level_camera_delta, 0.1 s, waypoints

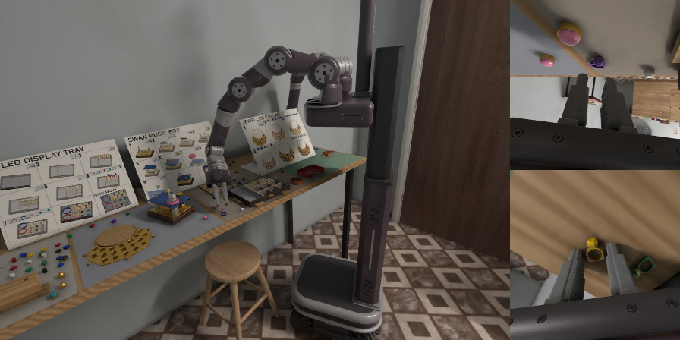R 220 479 1695, 0 100 1, -100 0 3, 30. L -158 453 860, 14 69 -71, 98 -1 19, 20. Base. Camera 497, -3 36 93, 100 7 0

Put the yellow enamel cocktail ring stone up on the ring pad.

R500502500500500500500 L500500500 B500499500
